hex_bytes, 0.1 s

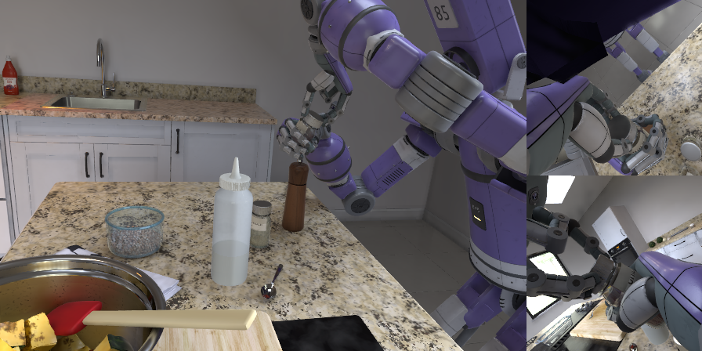R 109 203 860, 24 25 -94, -89 -32 -31, 0, tips 15 40 121, 22 51 122, 4 45 120, -12 49 118. L 121 139 897, -41 88 22, -90 -36 -23, 32, tips 21 -23 124, 23 -72 125, 5 -68 125, -10 -43 56. Camera 1353, 2 30 95, 100 -8 0

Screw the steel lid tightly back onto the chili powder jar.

800800800800800800FFF800800800800800800800800800800800800800800800800800800A9F81183C8077FF7DB8078027E5807800800800
